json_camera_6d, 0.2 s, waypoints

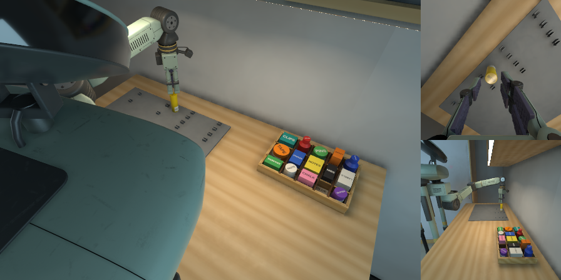R -147 -212 971, 0 70 71, 21 70 -68, 40. Base. Camera 677, 0 -70 -71
{"arm": {"position": [-0.147, -0.212, 0.971], "rotation": [0.977, -0.150, 0.151, 0.213, 0.697, -0.685], "gripper": 0.040}, "base": [0.000, 0.000, 0.000]}

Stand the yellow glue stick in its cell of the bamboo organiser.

{"arm": {"position": [-0.148, -0.201, 0.981], "rotation": [0.975, -0.156, 0.157, 0.221, 0.696, -0.683], "gripper": 0.040}, "base": [0.000, 0.000, 0.000]}
